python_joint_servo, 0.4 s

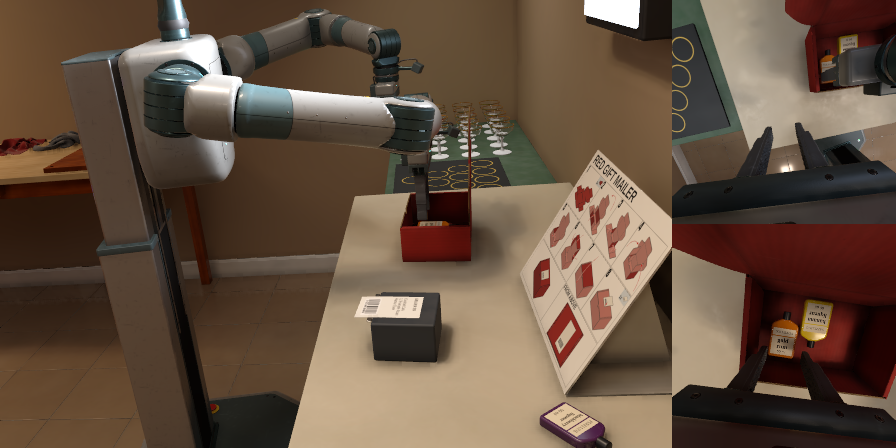R joints 78 6 -93 87 78 -85 97, 576 78 63, 0 0 -100, -26 -97 0, 61. L joints 101 50 -103 118 94 -83 52, 531 257 201, 0 0 -100, -26 -97 0, 41. Torso joints 734. Base. Camera 321 -1438 632, 2 93 -36, 99 -6 -11
right.servo_j([1.368, 0.101, -1.629, 1.515, 1.364, -1.480, 1.692])
right.gripper.move(0.061)
left.servo_j([1.771, 0.880, -1.795, 2.063, 1.645, -1.452, 0.904])
left.gripper.move(0.041)
torso.move(0.734)
base.move(0.000, 0.000, 0.000)

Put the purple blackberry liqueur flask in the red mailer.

right.servo_j([1.459, 0.271, -1.571, 1.751, 1.456, -1.559, 1.799])
left.servo_j([1.771, 0.878, -1.796, 2.063, 1.644, -1.452, 0.905])
